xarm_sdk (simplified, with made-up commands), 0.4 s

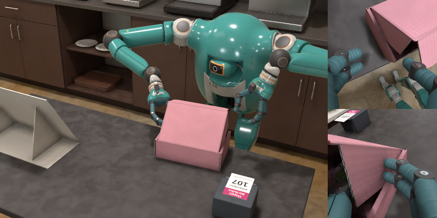R 534 -98 110, 67 59 -45, 60 -79 -14, 2, tips 0 -11 146, 12 10 147, -12 8 147. L 464 191 182, 28 -35 -89, -40 -89 22, 60, tips 0 40 145, 12 -38 146, -12 -38 146. Base. Camera 1756 504 910, -79 -39 -48, -45 89 1
right.set_servo_cartesian([534.4, -98.0, 110.1, -162.6, -61.9, 21.6])
right.set_gripper_position(15)
right.move_thumb(0.0, -10.5, 145.9)
right.move_index(11.5, 9.9, 147.2)
right.move_middle(-11.5, 7.6, 147.0)
left.set_servo_cartesian([464.2, 190.6, 182.1, 166.0, -23.2, -18.8])
left.set_gripper_position(407)
left.move_thumb(0.0, 39.5, 145.3)
left.move_index(11.5, -37.8, 146.4)
left.move_middle(-11.5, -37.9, 146.3)
base.move(0.0, 0.0, 0.0)

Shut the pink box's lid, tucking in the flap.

right.set_servo_cartesian([535.5, -99.1, 104.8, -162.4, -61.3, 21.9])
right.set_gripper_position(1)
right.move_thumb(0.0, 4.0, 139.7)
right.move_index(11.5, -3.7, 142.1)
right.move_middle(-11.5, -2.3, 142.9)
left.set_servo_cartesian([476.4, 136.2, 215.4, 176.4, -14.6, -42.9])
left.set_gripper_position(442)
left.move_thumb(0.0, 41.8, 145.1)
left.move_index(11.5, -41.4, 146.4)
left.move_middle(-11.5, -40.6, 146.4)
base.move(-0.1, 0.1, 0.0)
